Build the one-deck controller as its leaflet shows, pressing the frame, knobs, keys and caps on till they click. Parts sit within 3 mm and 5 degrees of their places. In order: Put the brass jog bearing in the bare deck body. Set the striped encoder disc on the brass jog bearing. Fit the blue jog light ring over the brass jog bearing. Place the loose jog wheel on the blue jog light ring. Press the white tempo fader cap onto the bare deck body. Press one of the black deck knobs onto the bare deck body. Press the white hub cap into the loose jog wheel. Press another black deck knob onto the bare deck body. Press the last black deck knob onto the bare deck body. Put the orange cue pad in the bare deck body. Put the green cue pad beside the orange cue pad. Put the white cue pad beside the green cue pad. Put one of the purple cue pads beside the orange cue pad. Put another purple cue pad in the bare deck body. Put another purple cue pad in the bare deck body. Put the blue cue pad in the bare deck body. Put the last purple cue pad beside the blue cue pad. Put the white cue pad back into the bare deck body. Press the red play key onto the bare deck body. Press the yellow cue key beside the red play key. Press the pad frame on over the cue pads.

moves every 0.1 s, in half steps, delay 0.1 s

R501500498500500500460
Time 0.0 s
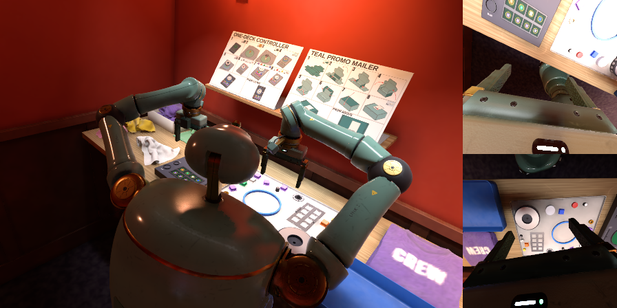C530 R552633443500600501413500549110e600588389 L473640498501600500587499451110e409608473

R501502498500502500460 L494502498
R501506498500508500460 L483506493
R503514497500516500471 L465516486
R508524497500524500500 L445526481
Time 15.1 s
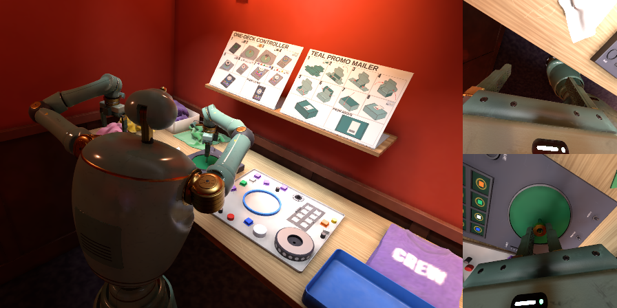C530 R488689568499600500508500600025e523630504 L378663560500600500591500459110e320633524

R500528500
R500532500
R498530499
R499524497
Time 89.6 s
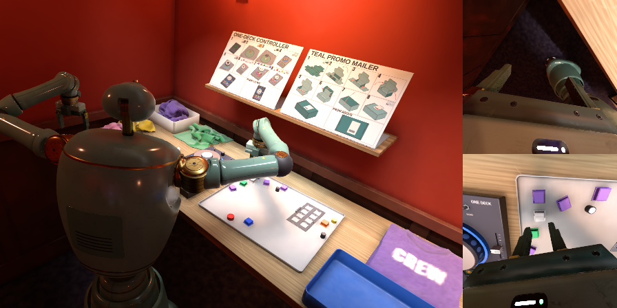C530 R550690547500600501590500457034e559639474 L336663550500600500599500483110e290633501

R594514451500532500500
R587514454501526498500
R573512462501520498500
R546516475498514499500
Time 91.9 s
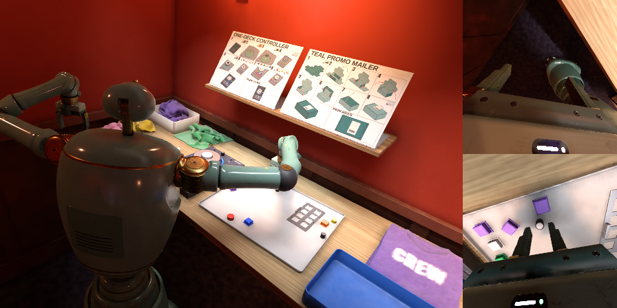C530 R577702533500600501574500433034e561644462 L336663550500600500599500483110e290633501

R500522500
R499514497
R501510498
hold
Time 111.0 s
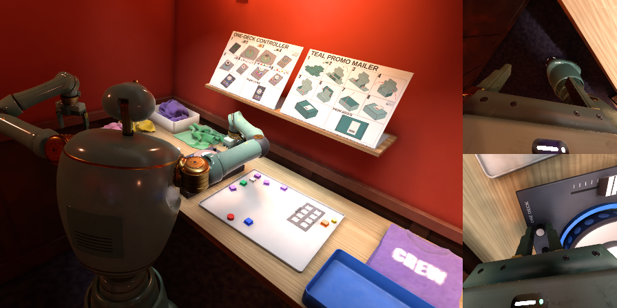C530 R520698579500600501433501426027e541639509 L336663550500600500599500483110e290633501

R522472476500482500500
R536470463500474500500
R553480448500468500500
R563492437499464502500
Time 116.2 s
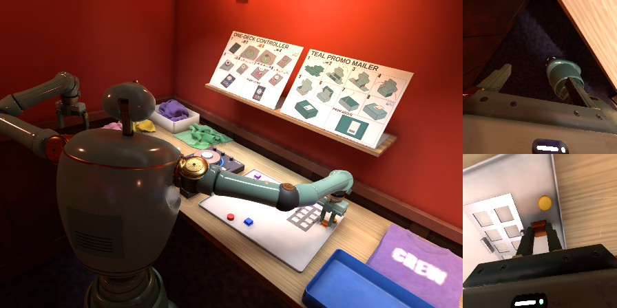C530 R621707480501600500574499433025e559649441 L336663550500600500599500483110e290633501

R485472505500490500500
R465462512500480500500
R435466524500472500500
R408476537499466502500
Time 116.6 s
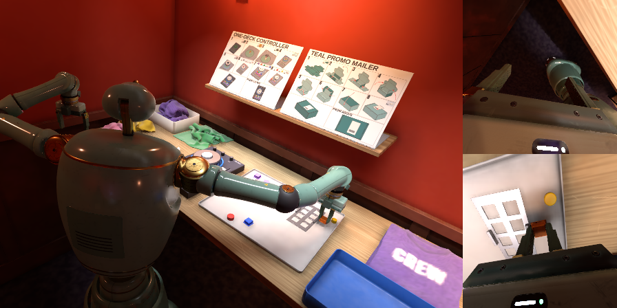C530 R617702481501600500579499438025e559649438 L337663550500600500599500483110e290633501

R395486543501464503500e489510461
R391490543501464503500e489512472
R391492543501464503500e494510483
R391492543499464504500e497504492
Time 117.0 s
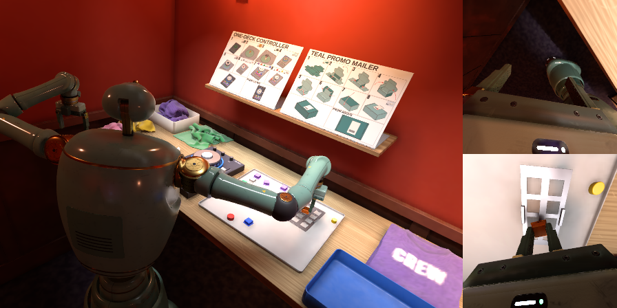C530 R597698490502600500592498460025e556651430 L336663550500600500599500483110e290634501

R391494541499466504500e500500500
R391494543501466503500e502498507
R391494543501466503500e506498517
R391492543501468503500e508496529
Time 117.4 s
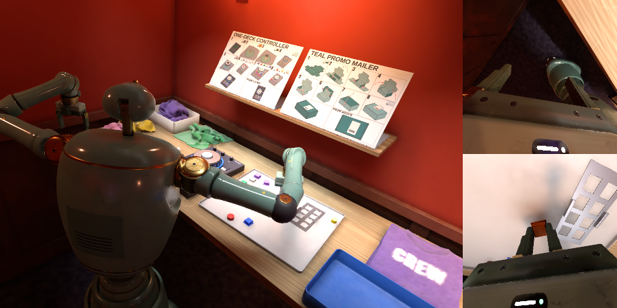C530 R575697499502600500599498484025e556651429 L336663550500600500599500483110e290633501

R391492543499468502500e513492537
R391492543499468502500
R391494541499468502500
R391494543500470504500
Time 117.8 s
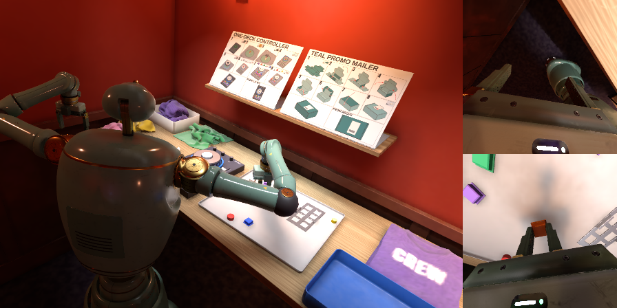C530 R552695508502600500600498508025e558649437 L336663550500600500599500483110e290634501

R393494544501470503500
R393492542501470503500
R391492541499470502500
R391492543499472502500e497464606
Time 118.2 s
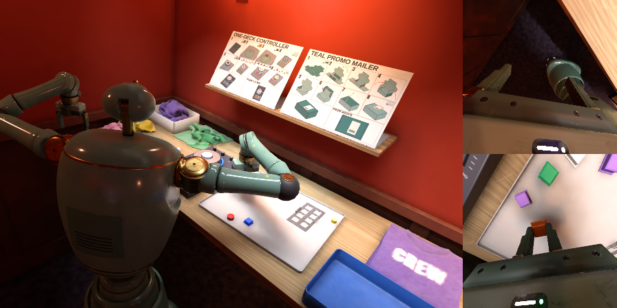C530 R530694518501600501596498530025e561644452 L336663550500600500599500483110e290634501

R393492544501472503500e485462610
R393492542501474503500e476464611
R393494542501474503500
R393494544499476502500
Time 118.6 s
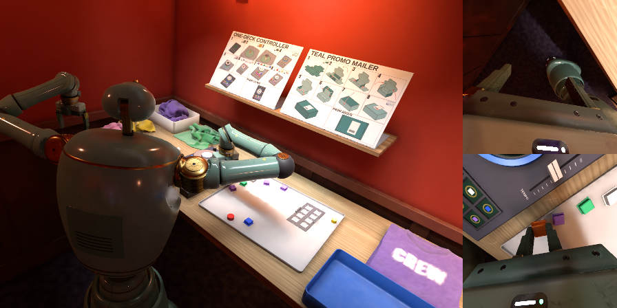C530 R507692527501600501588499548025e558637475 L336663550500600500599500483110e290633501

R392492546499476502500
R393492544501478503500
R391494543501478503500
R393496542501480503500
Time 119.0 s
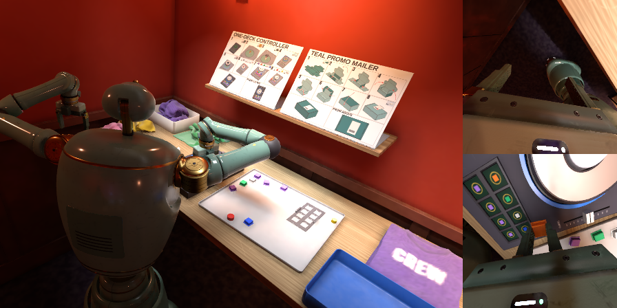C530 R485691536501600501578499563025e547633499 L336663550500600500599500483110e290633501

R403496539502484501500
R416500534502488501500
R442510522499492502500
R467518513499494502500
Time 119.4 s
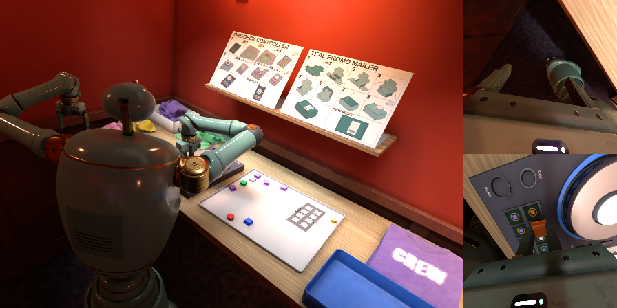C530 R465690544501600501570499572025e531631516 L336663550500600500599500483110e290633501

R487518506
R496514500
R500510500
R500506500
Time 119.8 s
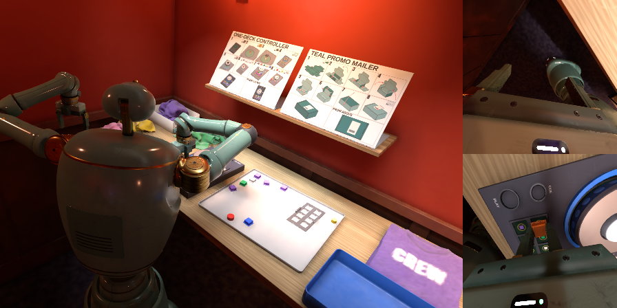C530 R460694546500600501568500574025e528633519 L336663550500600500599500483110e290633501

hold
hold
hold
R501504498
R501512498
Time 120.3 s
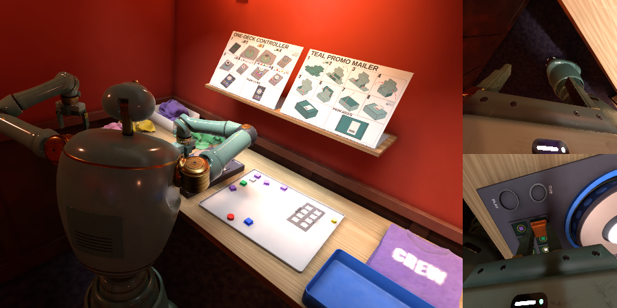C530 R460695546500600501568500574025e528634519 L336663550500600500599500483110e290633501

R500514500
R500512500
R501508498
R501506498
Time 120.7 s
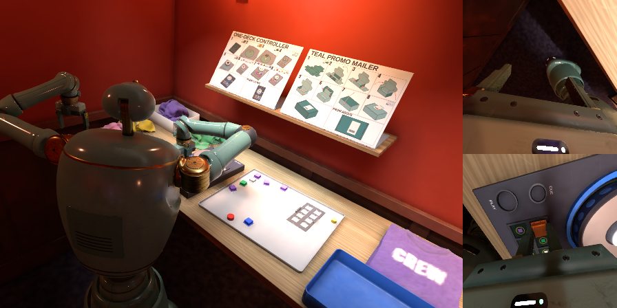C530 R460697546500600501568500574025e528635520 L336663550500600500599500483110e290633501

hold
hold
R500500500500500500514
R500500500500500500508
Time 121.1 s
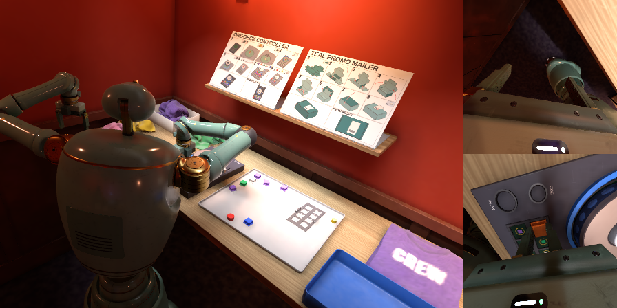C530 R460698546500600501568500573025e528636520 L336663550500600500599500483110e290633501

hold
hold
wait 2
R501496498
R501490498
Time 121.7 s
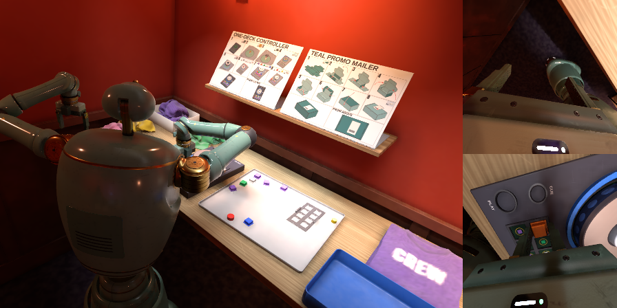C530 R460698546500600501568500573033e528636520 L336663550500600500599500483110e290633501

R511472498500498500500
R525454497500496500500
R552448494500494500500
R578452492500494500507
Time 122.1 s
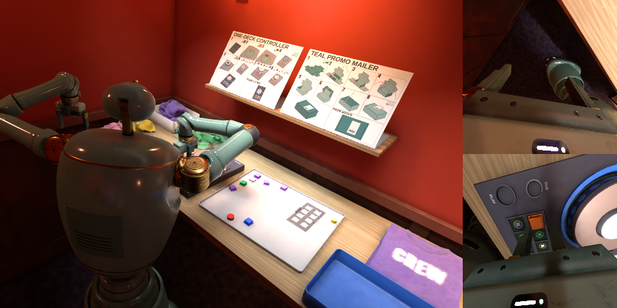C530 R464691546500600501566499575033e530633518 L336663550500600500599500483110e290633501

R594470490500494500500
R601488490498492499500
R602498491498492499500
R604500491498494499500
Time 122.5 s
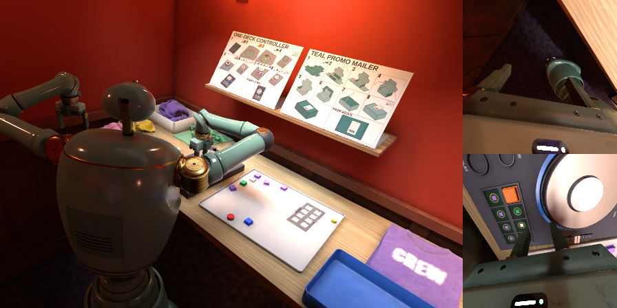C530 R484686544499600501562500578040e542629504 L336663550500600500599500483110e290633501

R604506491501494498500
R604514491501494498500
R602518491501494498500
R602522491499494497500
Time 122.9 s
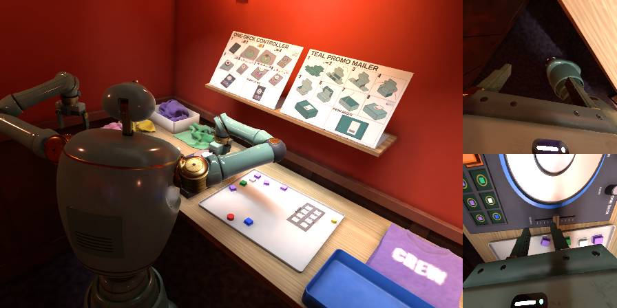C530 R506688543500600501559499581040e553632489 L336663550500600500599500483110e290633501

R602524493499494497500
R600524492
R589522492500496500500
R571522494
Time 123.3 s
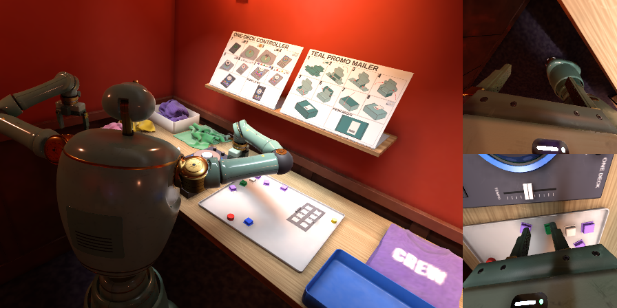C530 R527693541500600501556500583040e558636476 L336663550500600500599500483110e290633501

R546524497
R524524499
R509520499
R503516499
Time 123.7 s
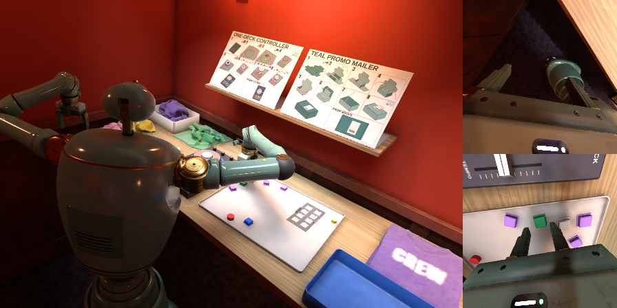C530 R536698540500600500555500584040e559639471 L336663550500600500599500483110e290633501

hold
R498502499
hold
hold
R500506500
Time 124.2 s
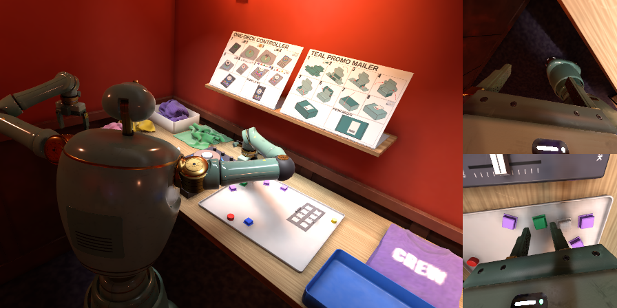C530 R536699540500600500555500584040e559639471 L336663550500600500599500483110e290633501

R500514500
R501522498
R501526498e500500500
R500524500
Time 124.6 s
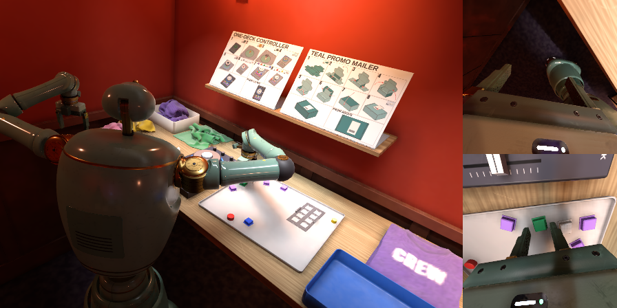C530 R536702540500600500555500584040e559640472 L336663550500600500599500483110e290633501

R498518499
R499514497
R501508498
hold
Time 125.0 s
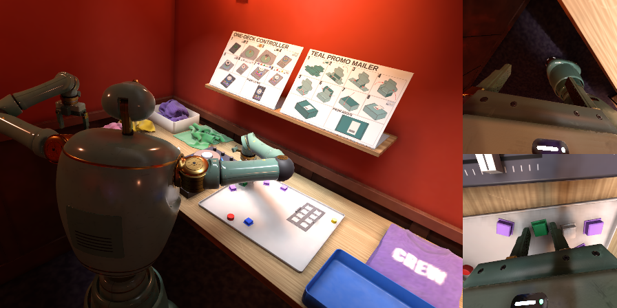C530 R535707540500600500555500584040e559640472 L336663550500600500599500483110e290633500

hold
R500498500500500500460
hold
hold
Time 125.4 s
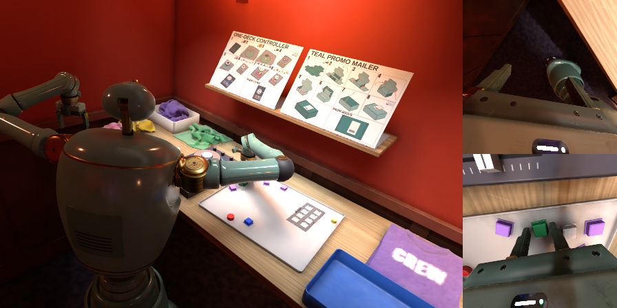C530 R536707540500600500555500584028e559641472 L336663550500600500599500483110e290633500

hold
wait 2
R500494500
R498484499
R487466499500502500500
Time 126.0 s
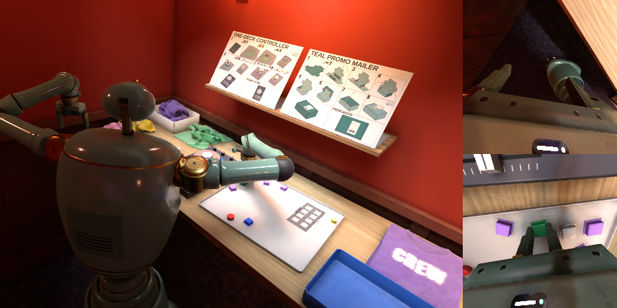C530 R536706540500600500555500584025e559640472 L336663550500600500599500483110e290633500

R473450498500504500500
R445440498500506500500
R422440497500508500500
R408448500500508500500
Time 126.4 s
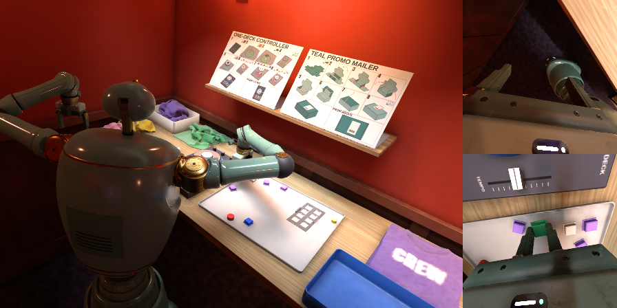C530 R527696540500600501558499582025e559638473 L336663550500600500599500483110e290633500

R402460498500508500500e482472551
R396478498499508502500e478476556
R393492499499508502500
R391500498499506502500
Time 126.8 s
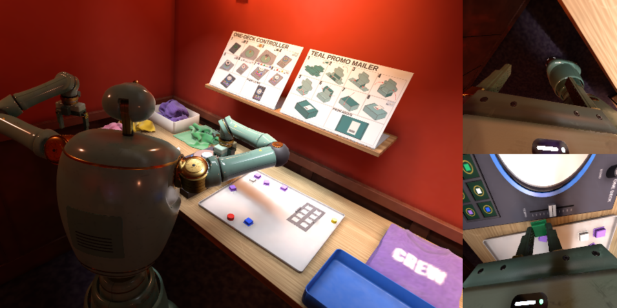C530 R506689540500600501563499578025e555633483 L336663550500600500599500483110e290634501

R389502497501506503500
R389504497501506503500
R393504499499506502500
R402506498499504502500
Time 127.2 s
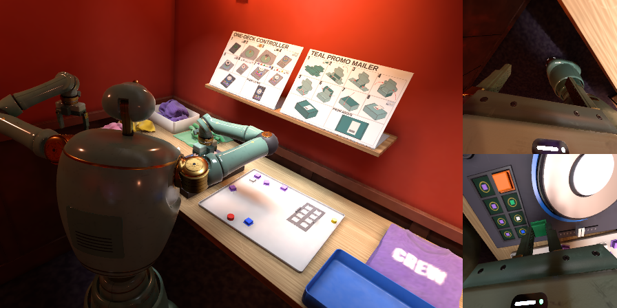C530 R483689540500600501566499575025e547631499 L336663550500600500599500483110e290633501

R417508498502504501500
R444514500
R470520499
R489520500
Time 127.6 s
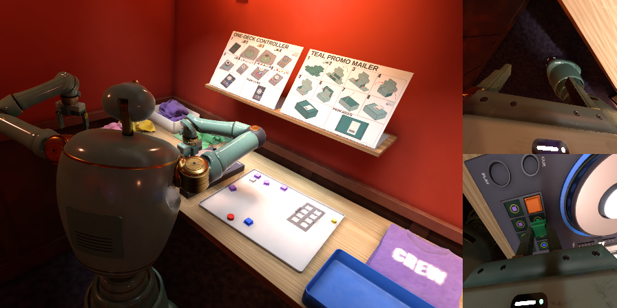C530 R468692540500600502568499573025e536631512 L336663550500600500599500483110e290633501

R498514499499502502500
R500508500
R500504500
hold
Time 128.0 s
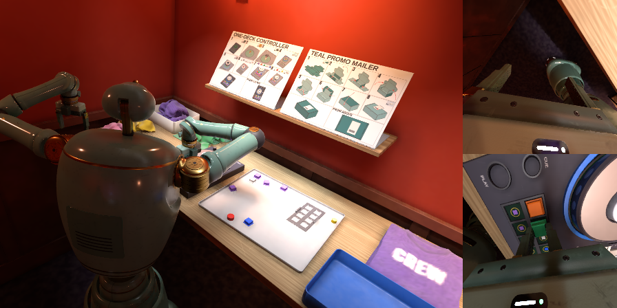C530 R467694540499600501569500573025e535633513 L336663550500600500599500483110e290633501

hold
hold
R501506498
R501512498
R501514498
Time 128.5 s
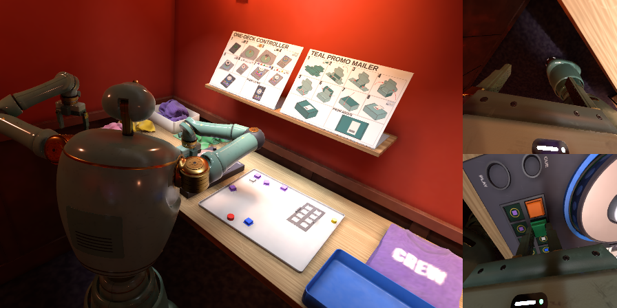C530 R467695540499600501568499573025e535634513 L336663550500600500599500483110e290633501

R500512500
R500508500
R500506500
hold
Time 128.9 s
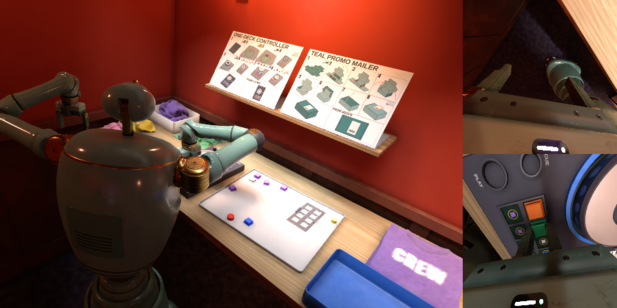C530 R467698540499600501568500573025e535635514 L336663550500600500599500483110e290633501

hold
R499500497500500500515
R499500497500500500508
hold
R500500500
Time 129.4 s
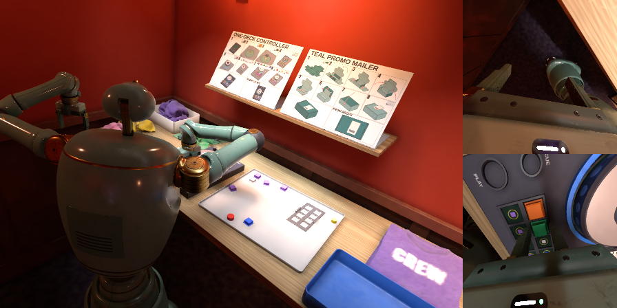C530 R467698540499600501569500573033e535636514 L336663550500600500599500483110e290633501

hold
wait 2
R501486498
R503470499
R514458501500498500500
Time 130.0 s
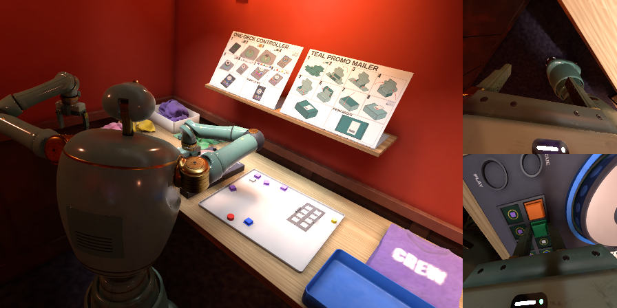C530 R467697540499600501568500573033e535635514 L336663550500600500599500483110e290633501

R532454502500496500500
R562458507500496500500
R587468508500494500507
R603482510498494499500
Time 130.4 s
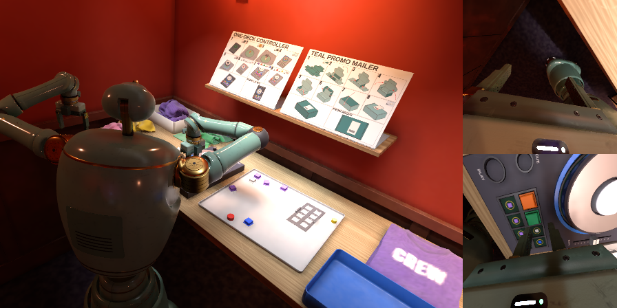C530 R474688541499600501567499574033e540630508 L336663550500600500599500483110e290633501

R607494512499494497500
R607504512
R605510511501496498500
R607512512500494500500
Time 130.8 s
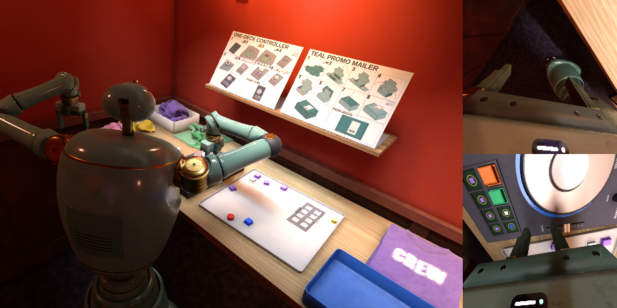C530 R496687543500600501564499577040e550631493 L336663550500600500599500483110e290634501

R607516512498494499500
R607518512499496497500e519506456
R605518511501496498500
R604516513501496498500
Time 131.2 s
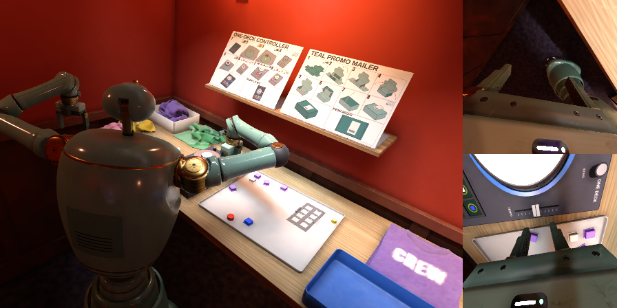C530 R519690545499600500561500579040e556633482 L336663550500600500599500483110e290634501

R604518513501496498500
R594518511
R578518509501498498500
R552522505
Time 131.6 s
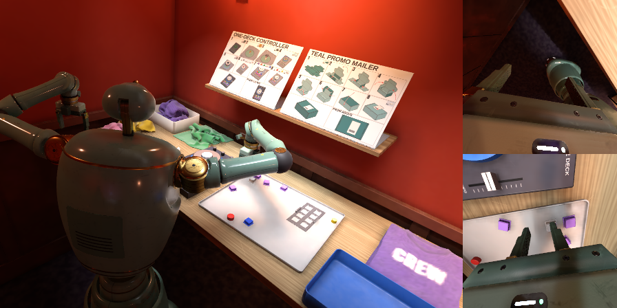C530 R540693548499600501559500581040e558636477 L336663550500600500599500483110e290634501

R527524502
R510522502
R502516501
R498508499
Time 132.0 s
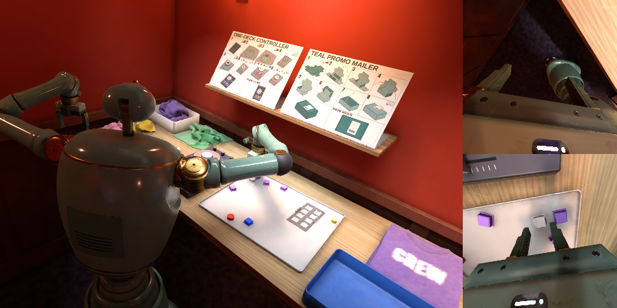C530 R548698549500600500558500581040e558637477 L336663550500600500599500483110e290634501

hold
hold
hold
R500506500
R500514500
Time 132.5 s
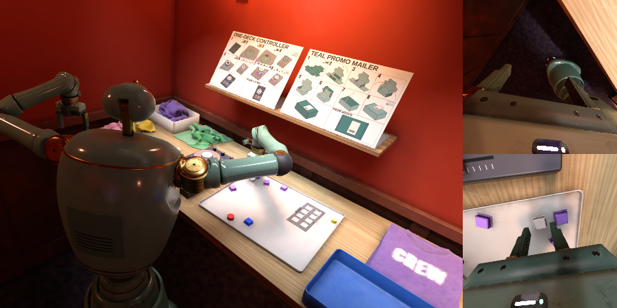C530 R547699549500600501558499581040e558638477 L336663550500600500599500483110e290634501

R500522500500502500500
R499528497
R499524497
R501518498
